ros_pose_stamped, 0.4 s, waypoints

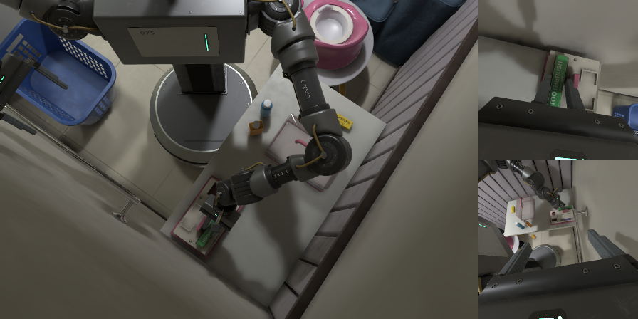R 337 -270 545, 37 60 -71, 85 -52 0, 110. L 602 68 100, 49 -34 -81, -58 -81 -1, 28. Base. Camera 617 144 1445, -17 1 -99, 1 100 1
right_pose: {position: {x: 0.3371, y: -0.2703, z: 0.5449}, orientation: {x: -0.806, y: -0.452, z: -0.333, w: 0.187}}
right_gripper: {position: 0.1100}
left_pose: {position: {x: 0.6024, y: 0.0681, z: 0.1003}, orientation: {x: 0.904, y: -0.292, z: 0.298, w: 0.089}}
left_gripper: {position: 0.0279}
base: {forward: 0.0000, left: 0.0000, turn_left: 0.000}

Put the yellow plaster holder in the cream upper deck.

right_pose: {position: {x: 0.3366, y: -0.2700, z: 0.5508}, orientation: {x: -0.806, y: -0.452, z: -0.333, w: 0.187}}
left_pose: {position: {x: 0.5708, y: 0.1225, z: 0.1870}, orientation: {x: 0.883, y: -0.275, z: 0.363, w: 0.113}}
base: {forward: 0.0001, left: 0.0000, turn_left: 0.000}
